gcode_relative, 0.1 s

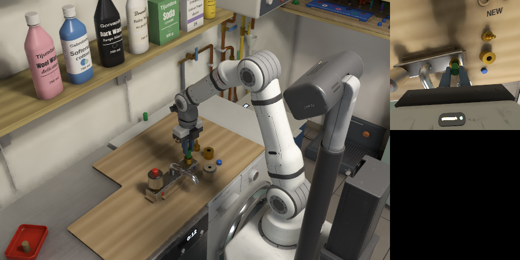R 510 -43 112, -1 0 -100, -12 -99 0, 19. Base. Camera -306 886 1147, 51 -61 -61, -77 -64 0

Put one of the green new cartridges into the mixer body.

G91 G1 X-0.1 Y0.0 Z-2.2 A0.0 B0.0 C0.0 S0.0
